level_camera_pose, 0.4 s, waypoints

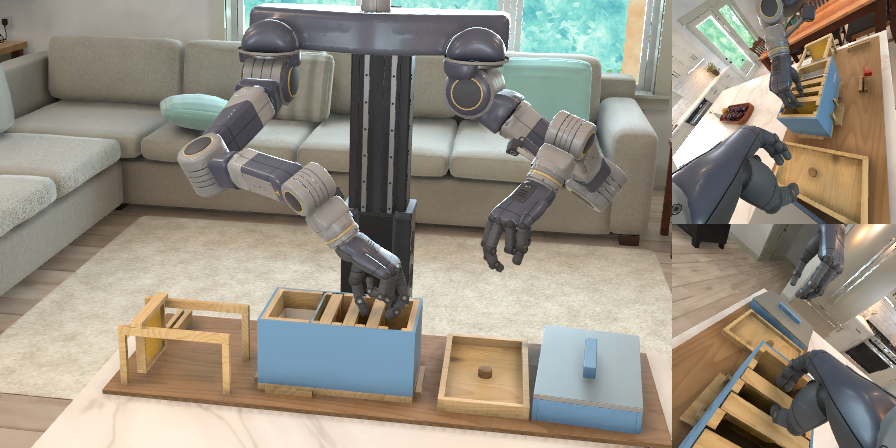R 79 651 1533, 1 100 -1, 99 -1 -17, 26, tips 15 26 124, 23 67 126, 6 67 126, -10 41 62, -21 39 55. L 299 578 1580, 0 100 0, 82 0 57, 32, tips 15 -23 124, 24 -70 125, 7 -71 125, -10 -40 66, -22 -39 60. Base. Camera 792, 0 31 95, 100 -1 0
R520663633501600499599499483026t500500500i500500500m500500500r500500500l500500500 L575644645500600500582500557032t500500500i500500500m500500500r500500500l500500500 B500500500

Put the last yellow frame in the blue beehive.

R520660633501600499599499483026i500499500m500499500r500500501l500499501
